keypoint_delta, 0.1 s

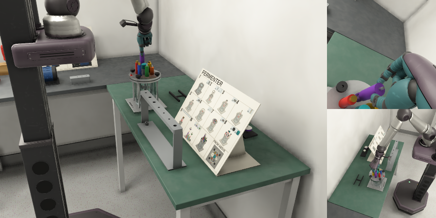R -112 432 1572, 0 100 3, -12 -3 99, 10, tips 16 29 124, 16 62 126, 6 45 63, -10 43 56, -22 41 51. Base. Camera 711, 0 43 90, 100 0 0

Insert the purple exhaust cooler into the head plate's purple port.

R500518501499499509501500490t501513496i502486496m500500500r500500500l500500500 B500500500
